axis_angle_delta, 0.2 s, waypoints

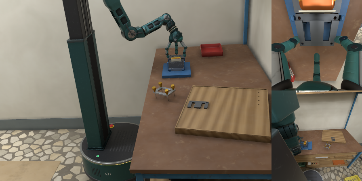R 466 169 83, 0 0 -100, -89 46 0, 81, tips 0 -60 152, 53 31 152, -21 12 148. Base. Camera 622 -1857 774, -20 88 -42, 98 18 -10

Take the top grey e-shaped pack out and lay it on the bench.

position: -0.7 3.9 -1.0; rotation: -0.19 0.27 -0.94 0.4; gripper: 6.1; thumb: 0.0 3.1 -0.4; index: -4.0 -2.4 -1.0; middle: 0.7 -0.4 -0.4
base: 0.0 0.0 0.0
